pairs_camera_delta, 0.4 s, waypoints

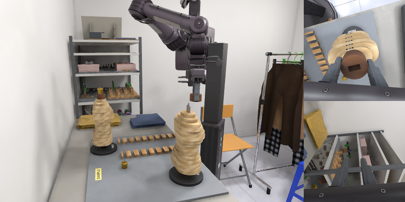R 229 -178 1699, -100 0 4, -1 -97 -23, 24. L 187 -20 875, 0 97 24, -10 23 -97, 48. Base. Camera 580, 0 -97 -23

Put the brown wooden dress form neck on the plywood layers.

R: position x=-1 y=+0 z=+1 rotation rx=-0.2 ry=+0.0 rz=+0.0 | L: position x=-3 y=+0 z=+1 rotation rx=+0.0 ry=-0.1 rz=-0.2 grip=-10 | base forward=+0 left=+0 turn_left=+0.0
